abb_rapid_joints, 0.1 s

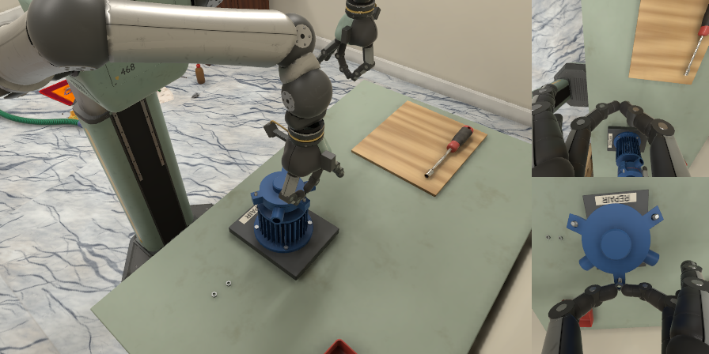R joints 118 2 -118 80 -68 32 76, 573 3 180, 1 0 -100, -1 100 0, 4, tips 0 -13 129, 23 89 140, 0 9 130, -23 89 140. L joints 146 55 -135 117 -80 27 -37, 454 341 232, 1 0 -100, 100 0 1, 0, tips 0 7 144, 23 -91 138, 0 -7 146, -23 -91 138. Torso joints 702. Base. Camera 869 -401 761, -48 49 -73, 75 66 -5
T_ROB_R: MoveAbsJ [118.4,2.5,-118.4,79.5,-68.3,32.0,75.8], vmax, fine, tool0;
T_ROB_R: g_MoveTo 4.2;
T_ROB_R: Set_thumb [0.0,-12.9,128.9];
T_ROB_R: Set_index [23.0,88.6,140.1];
T_ROB_R: Set_middle [0.0,9.0,129.8];
T_ROB_R: Set_ring [-23.0,88.7,140.0];
T_ROB_L: MoveAbsJ [145.5,54.9,-135.1,117.2,-79.9,26.6,-37.2], vmax, fine, tool0;
T_ROB_L: g_MoveTo 0.0;
T_ROB_L: Set_thumb [0.0,7.4,144.2];
T_ROB_L: Set_index [23.0,-90.6,137.9];
T_ROB_L: Set_middle [0.0,-7.3,146.3];
T_ROB_L: Set_ring [-23.0,-91.2,137.9];
Set_torso [701.8];
Set_base [0.0,0.0,0.0];

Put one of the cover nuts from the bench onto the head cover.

T_ROB_R: MoveAbsJ [117.8,2.4,-118.6,79.4,-68.0,31.5,75.8], vmax, fine, tool0;
T_ROB_R: g_MoveTo 0.0;
T_ROB_R: Set_thumb [0.0,-10.8,127.4];
T_ROB_R: Set_index [23.0,88.3,140.3];
T_ROB_R: Set_middle [0.0,5.3,127.7];
T_ROB_R: Set_ring [-23.0,88.3,140.2];
T_ROB_L: Set_thumb [0.0,4.9,142.8];
T_ROB_L: Set_index [23.0,-90.3,138.2];
T_ROB_L: Set_middle [0.0,-4.4,145.3];
T_ROB_L: Set_ring [-23.0,-90.6,138.2];
Set_base [0.2,0.0,0.0];
